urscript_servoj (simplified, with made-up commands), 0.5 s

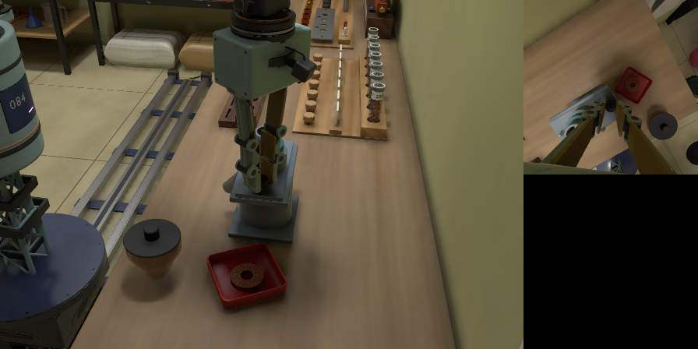R joints 26 48 84 0 48 -168, 832 -390 158, 0 0 -100, -61 -79 0, 24. Torso joints 164. Camera 940 -1075 637, -13 81 -57, 99 16 1
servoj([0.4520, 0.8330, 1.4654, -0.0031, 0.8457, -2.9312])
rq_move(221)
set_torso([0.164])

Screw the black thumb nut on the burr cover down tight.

servoj([0.4523, 0.8324, 1.4642, -0.0021, 0.8481, -2.5526])
rq_move(255)
